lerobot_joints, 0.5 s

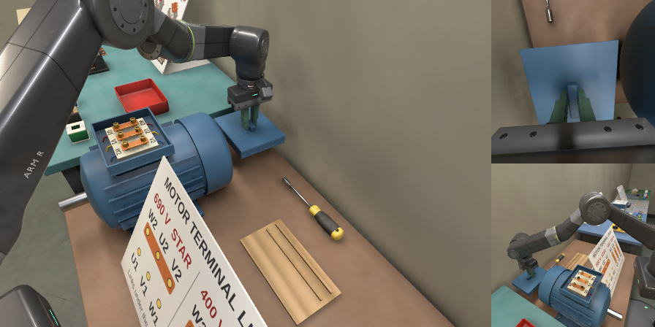R joints -19 72 37 0 71 -54, 763 175 133, 0 0 -100, -96 28 0, 16. Torso joints 496. Base. Camera 270 -278 629, 52 49 -70, 69 -72 1
{"j1.pos": -19.1, "j2.pos": 71.6, "j3.pos": 36.9, "j4.pos": -0.1, "j5.pos": 71.2, "j6.pos": -54.3, "grip.pos": 14, "t1.pos": 496.3, "forward.pos": 0.0, "left.pos": 0.0, "turn_left.pos": 0.0}

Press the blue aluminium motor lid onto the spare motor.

{"j1.pos": -19.1, "j2.pos": 64.1, "j3.pos": 34.3, "j4.pos": -0.1, "j5.pos": 81.3, "j6.pos": -54.3, "grip.pos": 0, "t1.pos": 496.4, "forward.pos": -0.1, "left.pos": 0.0, "turn_left.pos": 0.0}
